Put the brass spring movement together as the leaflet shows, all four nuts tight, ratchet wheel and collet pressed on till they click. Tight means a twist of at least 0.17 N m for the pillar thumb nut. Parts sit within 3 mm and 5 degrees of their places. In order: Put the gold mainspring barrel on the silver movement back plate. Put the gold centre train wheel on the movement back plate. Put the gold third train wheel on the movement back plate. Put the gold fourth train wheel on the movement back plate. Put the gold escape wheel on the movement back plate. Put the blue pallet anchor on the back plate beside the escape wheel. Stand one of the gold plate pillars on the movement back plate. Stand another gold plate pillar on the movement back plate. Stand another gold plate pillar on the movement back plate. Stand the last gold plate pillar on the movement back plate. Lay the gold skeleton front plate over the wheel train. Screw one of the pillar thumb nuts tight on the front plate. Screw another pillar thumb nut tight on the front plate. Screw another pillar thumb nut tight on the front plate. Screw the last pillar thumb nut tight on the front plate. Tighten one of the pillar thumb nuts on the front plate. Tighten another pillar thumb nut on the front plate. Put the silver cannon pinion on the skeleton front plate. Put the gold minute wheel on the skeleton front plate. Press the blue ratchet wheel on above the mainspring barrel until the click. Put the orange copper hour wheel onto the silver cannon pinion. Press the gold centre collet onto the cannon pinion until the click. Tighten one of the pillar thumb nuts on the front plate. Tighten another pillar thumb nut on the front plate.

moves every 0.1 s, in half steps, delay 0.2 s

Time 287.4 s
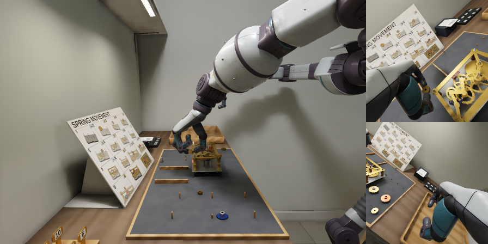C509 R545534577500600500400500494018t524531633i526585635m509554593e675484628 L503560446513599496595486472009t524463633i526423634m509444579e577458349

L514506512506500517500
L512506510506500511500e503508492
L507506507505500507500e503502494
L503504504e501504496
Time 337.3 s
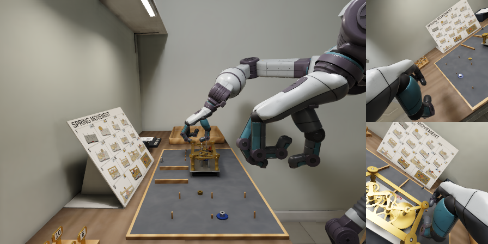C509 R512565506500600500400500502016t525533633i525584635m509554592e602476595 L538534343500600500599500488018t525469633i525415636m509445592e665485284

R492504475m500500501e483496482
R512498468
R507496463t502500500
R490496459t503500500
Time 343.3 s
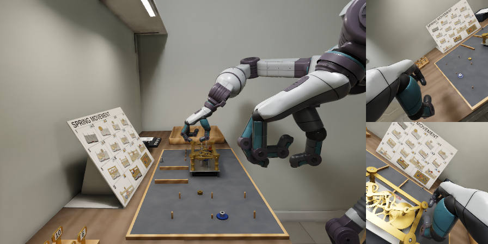C509 R511565505500600500400500502016t525533633i525584636m509554593e601476595 L538534343500600500599500488018t525469633i525415636m509445592e665485284

R492502475i500501500
R513498466t501500500
R506498459
R490500457t505501500
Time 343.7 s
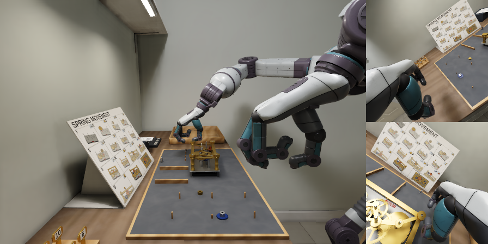C509 R503565503501600500400501502016t520532633i525583636m509554593e597475591 L538535343500600500599500488018t525469633i525415636m509445592e665486284

R482500458t507502499
R519504475t506504498
R562504493t503503498
R549498515t499501500
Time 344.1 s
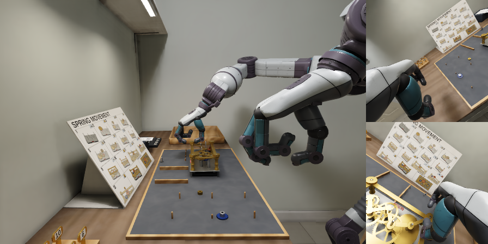C509 R503564495500600500400500502017t525532634i525584636m509554593e594475587 L538535342500600500599500488018t525469633i525415636m509445592e666486284

R510496529t498500500e514496514
R493500537e516492516
R493500548t499499500i499499499
R488502528t499499500i499498499
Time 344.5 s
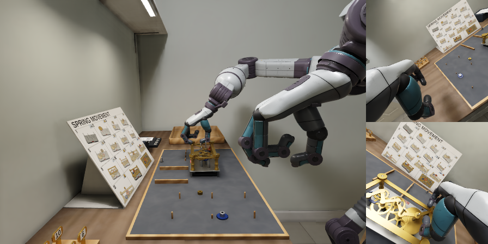C509 R510565497500600500400500501016t525534633i527585636m509554593e598475591 L539534342499600500599501488018t525469633i525415636m509445592e666485284

R482502501i499496498
R484500488i500496499
Ri500499499
Ri500500501
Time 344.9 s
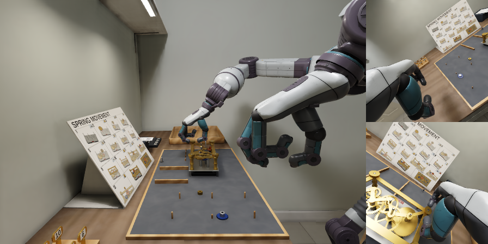C509 R507565501500600500400500502016t524533633i526584635m509554593e598475591 L538534343500600500599500488018t525469633i525415636m509445592e665485284

R500500500
hold
hold
hold
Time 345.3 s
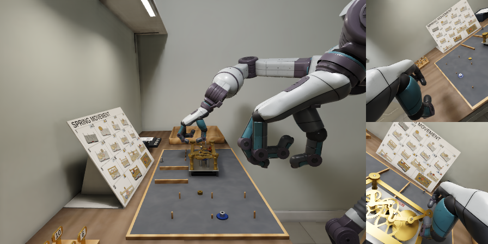C509 R507565500500600500400500502016t524533633i526583636m509554593e597475591 L538535342500600500599500488018t525469633i525415636m509445592e665485284

hold
R500492500
R500484500
R500480500
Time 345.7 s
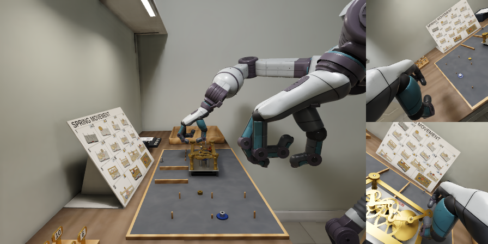C509 R507565500500600500400500502016t524533633i526583636m509554593e598475591 L538535342500600500599500488018t525469633i525415636m509445592e665485284

R502482502
R501492506
R499500510
R499504508
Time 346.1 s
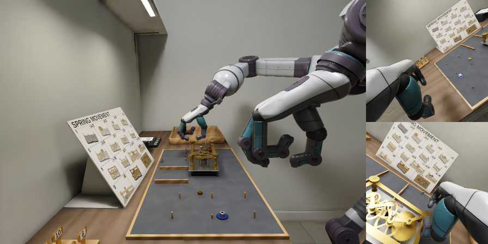C509 R507561500500600500400500502016t524533633i526583636m509554593e598473592 L538535342500600500599500488018t525469633i525415636m509445592e665485284

hold
hold
hold
hold
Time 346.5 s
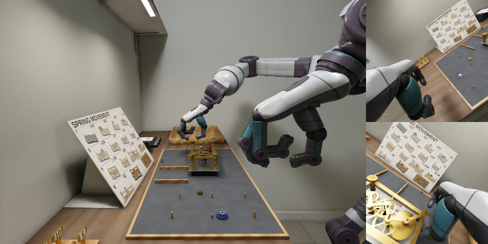C509 R507561502500600500400500502016t524533633i526583636m509554593e599474592 L538535342500600500599500488018t525469633i525415636m509445592e665485284

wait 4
R500506500
R500514502
R500518502
R500516500
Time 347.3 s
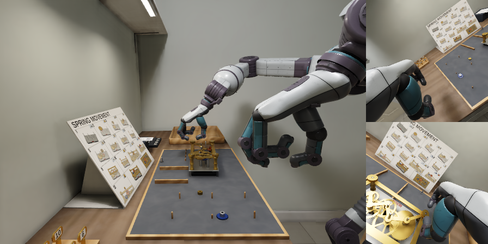C509 R507562502500600500400500502016t524533633i526583636m509554593e599474592 L538535342500600500599500488018t525469633i525415636m509445592e665485284

R500510500
hold
hold
hold
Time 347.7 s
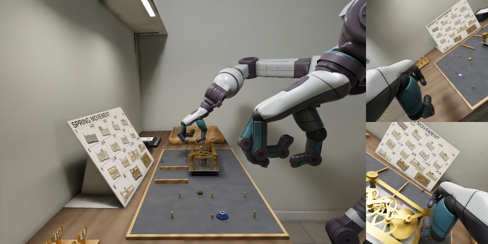C509 R507565502500600500400500502016t524533633i526583636m509554593e598476592 L538535342500600500599500488018t525469633i525415636m509445592e665485284

R506498501
R515498504
R516500512e512494510
R515500520i500500499
R517500522
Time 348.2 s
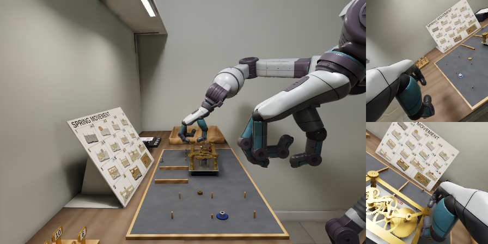C509 R509564503500600500400500502017t524533633i525585636m509554593e600475593 L538535342500600500599500488018t525469633i525415636m509445592e665485284

R515502520500500500500
R471500512i500498499
R432500504i500499500
R450500487
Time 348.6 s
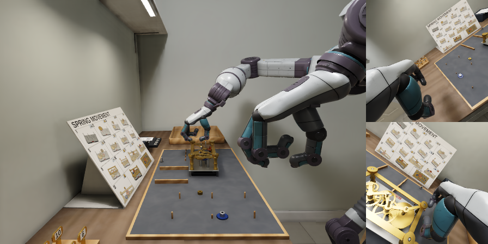C509 R511565507500600500400500502016t524532633i525584635m509554593e602475596 L538535343500600500599500488018t525469633i525415636m509445592e665485284

R495502477
R515498478e493492491
R515498478
R513498480t505500500
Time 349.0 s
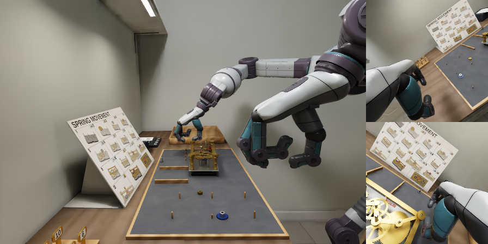C509 R503565505501600500400501502015t521533633i526583635m509554593e599475592 L537535343500600500599500488018t525469633i525415636m509445592e665485284

R514502488
R510500497
Rt499500500
hold
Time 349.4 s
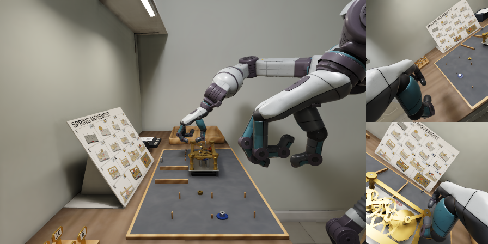C509 R506565502500600500400500502016t525533633i526583635m509554593e598475591 L538535342500600500599500488018t525469633i525415636m509445592e665485284

R500500500
hold
hold
hold
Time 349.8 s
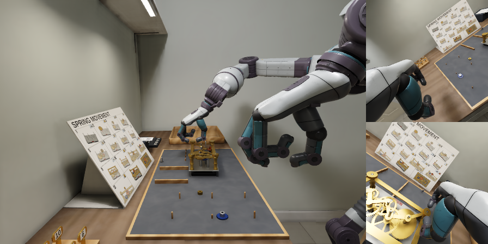C509 R507564502500600500400500502016t524533633i526583635m509554593e598475592 L538535343500600500599500488018t525469633i525415636m509445592e665485284

R498500500500470500500
R498500498500444500500
R498500500500456500500
hold
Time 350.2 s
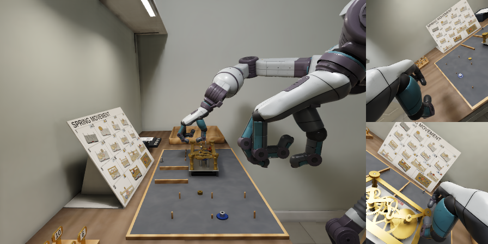C509 R506565502500600501401500487016t524533633i526583635m509554593e600474594 L538535342500600500599500488018t525469633i525415636m509445592e665485284

hold
R500500500498500500500
hold
hold
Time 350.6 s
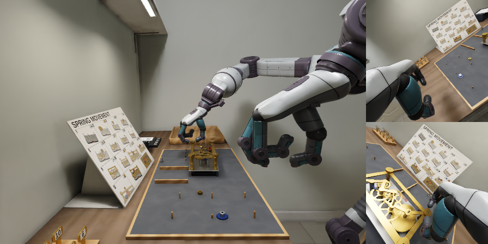C509 R506565501500600501403500474016t524533633i526583635m509554593e601474594 L538535342500600500599500488018t525469633i525415636m509445592e665485284

R500504498t500502500i500499500
R500506498t500505500i501495500
R500504498
Ri501495500
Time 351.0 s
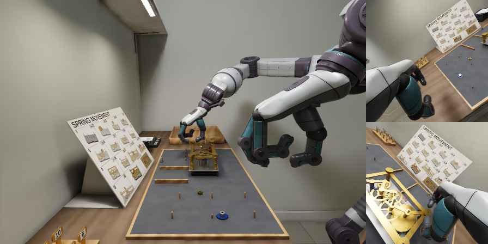C509 R506565501500600500403500474015t524533633i526583635m509554593e601475594 L538535343500600500599500488018t525469633i525415636m509445592e665485284

R500500500t500497500i500495500
Rt500501499i500497499
Rt501510496i501490495m500500497
Rt502518492i503484491m500499496
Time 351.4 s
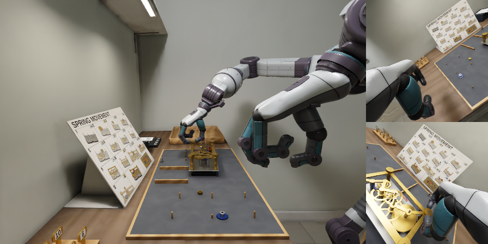C509 R506565501500600500403500474011t524535633i526578636m509554593e601475594 L538535342500600500599500488018t525469633i525415636m509445592e665485284

Rt503520491i504482490
Rt503520491i504481490m500500496
Rm500500496
Ri500481490m500500496
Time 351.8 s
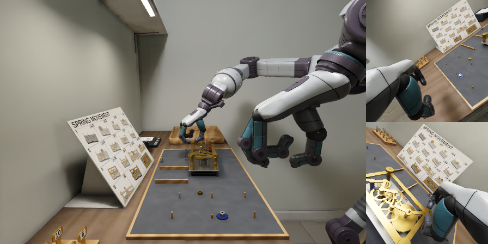C509 R506566501500600500403500474006t524538632i528576634m509553589e601475594 L538535342500600500599500488018t525469633i525415636m509445592e665485284

R500500498500504500500t505519492m500500496
R502500498500524500500
R502500498500544500500m500500496e484500484
R501500496502554500500t509518492
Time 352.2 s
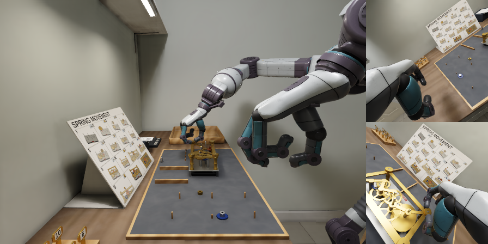C509 R506566502500600500402500478003t520540631i539572634m509554584e601475594 L538535343500600500599500488018t525469633i525415636m509445592e665485284

R501498496502556500500t510518492i491484490m500501497
R501500496502556502500
R501500496502556502500
R502500498502556500500t509520491m500501499e461496453
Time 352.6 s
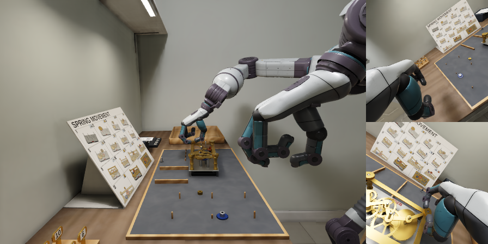C509 R507565502500600499401500517004t521540632i534574635m509554580e595476589 L538535342500600500599500488018t525469633i525415636m509445592e665485284

R501502496502552500500
R499500496502534500500
hold
hold
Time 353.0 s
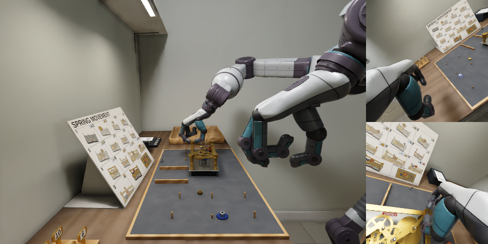C509 R507565502499600499415500553007t525538632i528575635m509555579e589476582 L538535342500600500599500488018t525469633i525415636m509445592e665485284

Rt504516494i502486493
Rt501505498i500495498
Rt500499500i499500500
hold
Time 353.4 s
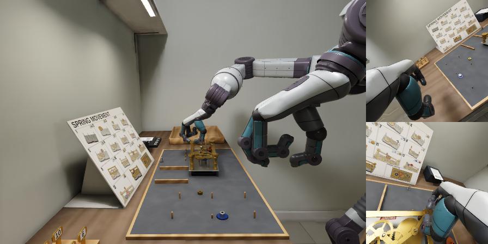C509 R507565502500600499416500555007t526538632i529575635m509556579e589476581 L538534343500600500599500488018t525469633i525415636m509445592e665485284

R500502498502500500500t500499500i500500499
Rt500499500i501500499
Rt501497500i501502499
Rt500494501i500506500m500499504
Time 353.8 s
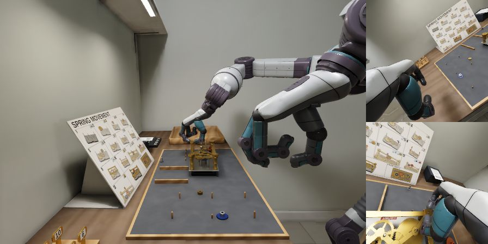C509 R507565501500600500416500555010t525536633i527578636m509556579e589476581 L538535342500600500599500488018t525469633i525415636m509445592e665485284

Ri498507500m500499508
Rt499498500i498504500m500498509
Rt499502500m500500508
Rm500500506
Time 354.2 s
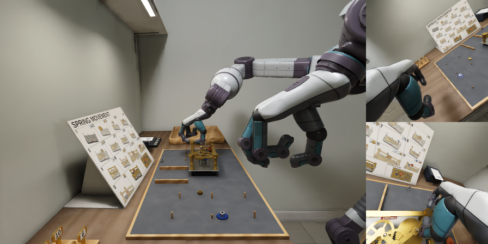C509 R507565501500600500416500555018t525530633i527584635m509554584e589476580 L538535342500600500599500488018t525469633i525415636m509445592e665485284

hold
Ri500499500m500500502
hold
Rm500500501
